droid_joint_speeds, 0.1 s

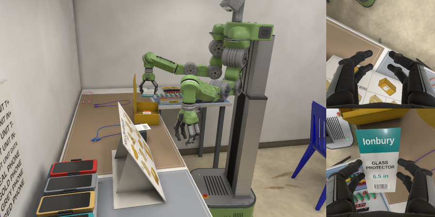R joints 5 2 79 29 54 -141 56, 558 -240 915, 0 -1 -100, 99 -11 0, 80, tips 19 -49 147, 18 47 146, -18 48 146, -18 -48 146. L joints 50 -3 86 29 59 -146 -46, 375 552 934, 0 0 -100, -59 81 0, 36, tips 18 26 146, 18 -26 147, -18 -26 146, -18 26 147. Torso joints 670. Base. Camera 534 1557 1464, -5 -93 -35, -100 4 3

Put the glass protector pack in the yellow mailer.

[-0.46, -0.05, 0.04, 0.08, 0.08, -0.08, 0.42, 0.48, 0.000, 0.000, 0.000, 0.000, 0.000, 0.000, 0.000, 0.000, 0.000, 0.000, 0.000, 0.000, 0.00, 0.01, 0.03, -0.03, 0.02, -0.03, 0.02, 0.72, 0.000, 0.000, 0.000, 0.000, 0.000, 0.000, 0.000, 0.000, 0.000, 0.000, 0.000, 0.000, -0.010, 0.000, 0.000, 0.00]
